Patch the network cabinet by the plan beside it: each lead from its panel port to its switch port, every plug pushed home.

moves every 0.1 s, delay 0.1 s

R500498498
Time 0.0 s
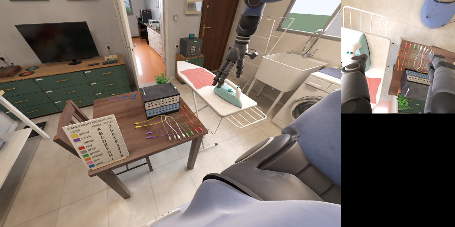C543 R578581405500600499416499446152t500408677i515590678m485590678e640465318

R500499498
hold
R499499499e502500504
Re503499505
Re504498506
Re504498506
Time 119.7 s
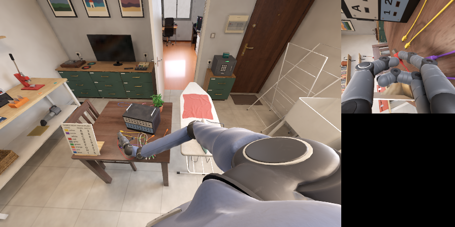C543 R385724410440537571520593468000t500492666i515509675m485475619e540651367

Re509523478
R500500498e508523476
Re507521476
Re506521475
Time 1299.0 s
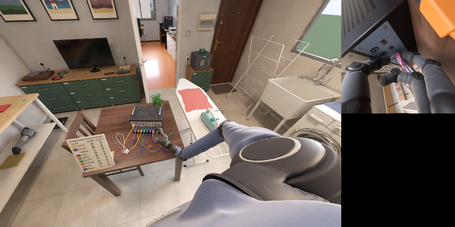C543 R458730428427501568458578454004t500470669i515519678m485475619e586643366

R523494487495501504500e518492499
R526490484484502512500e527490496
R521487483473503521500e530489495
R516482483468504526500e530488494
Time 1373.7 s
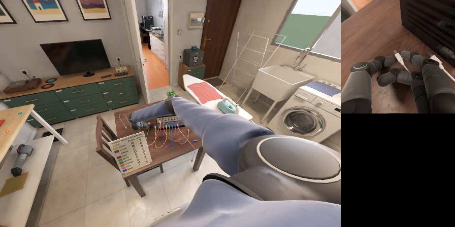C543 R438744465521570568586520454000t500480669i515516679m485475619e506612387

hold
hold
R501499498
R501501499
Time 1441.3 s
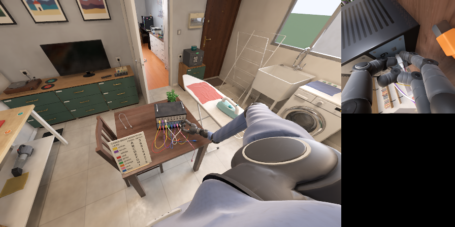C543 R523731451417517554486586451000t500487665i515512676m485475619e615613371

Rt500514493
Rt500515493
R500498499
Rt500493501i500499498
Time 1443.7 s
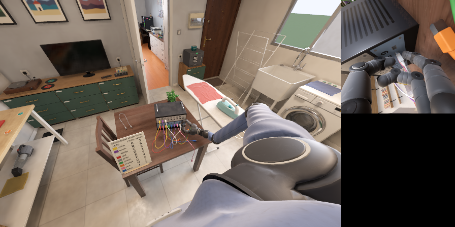C543 R524730450417517554486586451000t500482666i515519678m485475619e616613371

hold
hold
Rt500488502
hold
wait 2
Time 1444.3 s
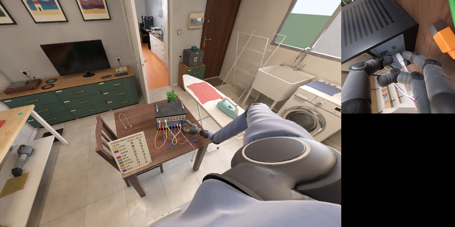C543 R523730450417517554486586451002t500472669i515519678m485475619e616613371

Rt500499500
hold
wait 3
R512496496498501501500
R523494492493502504500
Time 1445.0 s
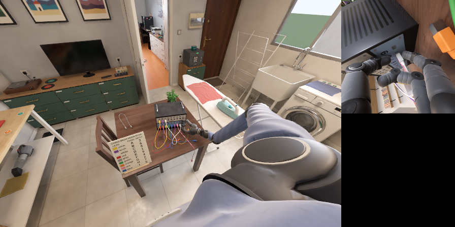C543 R525730449418517554485585450004t500471669i515519678m485475619e617612370

R525492489480505512500
R518491488467509520500e518490492
R515490487460512524500e519487492
R511488486459512525500e520485491
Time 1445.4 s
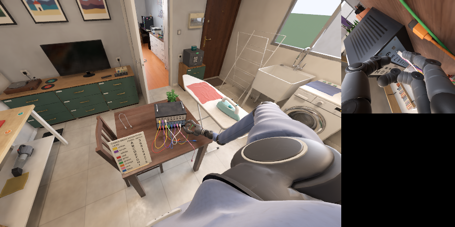C543 R534727445420520556460551424004t500471670i515519678m485475619e626606367

R508487485459512525500e521485490
R507486484459513526500e520485490
R507486484460514526500e518485490
R507486484460515526500e517483491
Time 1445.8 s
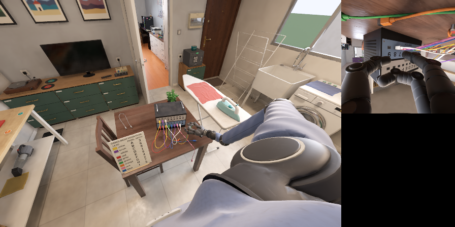C543 R537722439423525558437483424004t500470670i515519678m485475619e636599362

R505487483460515526500
R504489483461516527500
R499496486462516527500
R493505489462517527500
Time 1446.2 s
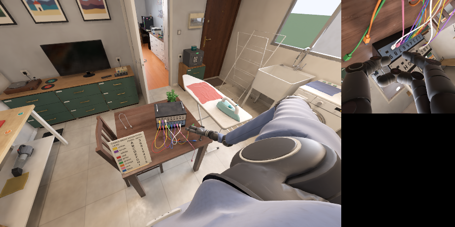C543 R539719433426530560443425467004t500470670i515519678m485475619e642593359

R489510495463518527500e495509501
R488513498463519528500e492512503
R487513502463519528500
R488515501463519528500
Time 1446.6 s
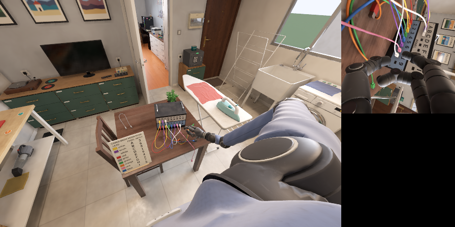C543 R534725432429535561478406528004t500470670i515519678m485475619e640597359

R489514501464521528500
R488514500465521528500
R487513500465522528500e492514501
R489512500468521526500e492512502
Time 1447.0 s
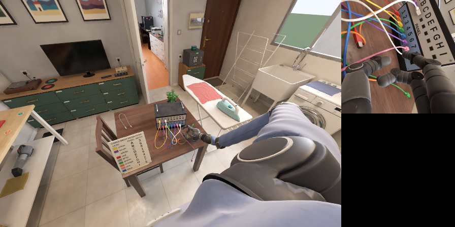C543 R529732433433539563528435571004t500470670i515519678m485475619e637603358

R493507500480513516500
R497502499492505506500
hold
hold
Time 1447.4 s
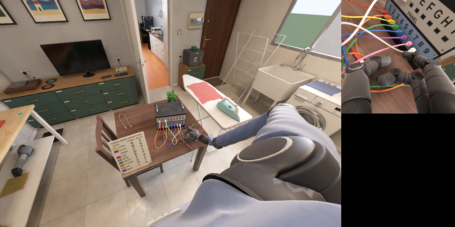C543 R528734433435541563545454577004t500470670i515519678m485475619e637604358

hold
hold
Ri500512500m500504510
Ri500513501m500507513
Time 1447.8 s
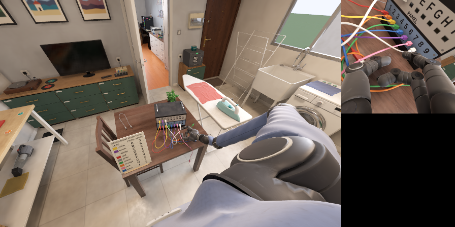C543 R528734433435542563545454577005t500470670i515521678m485475620e637604358

Ri500513501m500507513
Ri500514501m500508513
Ri500514500m500509512
Ri500513500m500510512
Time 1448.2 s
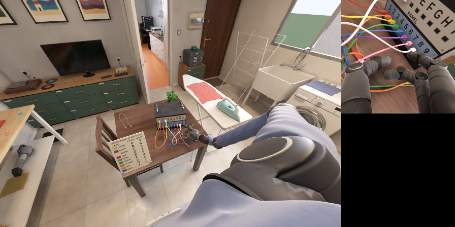C543 R528734433435542563545454577018t500470669i515538679m485485638e637604358

Ri500508499m500511511
Rm500512511
Rt500501499m500512510
Ri500501500m500513510
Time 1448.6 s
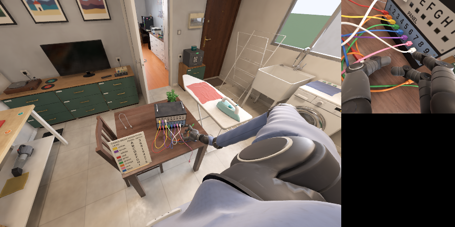C543 R528734433435542563545454577029t500470669i515546678m485498651e637604358

Rt500501499m500514509
Rt500501498m500514508
Rt500487501m500497503
Rt500501499m500505505
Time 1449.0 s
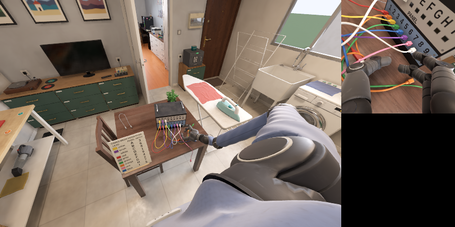C543 R528734433435542563545454577037t500469668i515546678m485512661e637604358

Rm500516506
Rt500504501m500516507
Rt500495506m500517506
Rt500492507m500512504
